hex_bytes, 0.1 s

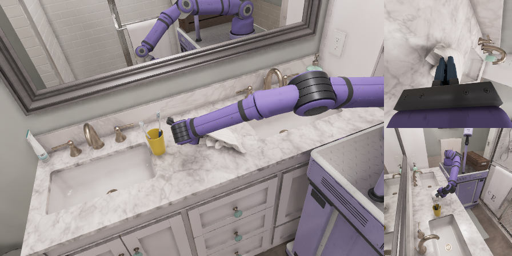R -55 679 814, 24 62 74, 31 -78 55, 3. Camera 1669, -8 63 77, 99 12 0

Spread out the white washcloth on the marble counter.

82288F7119068A0861FE9
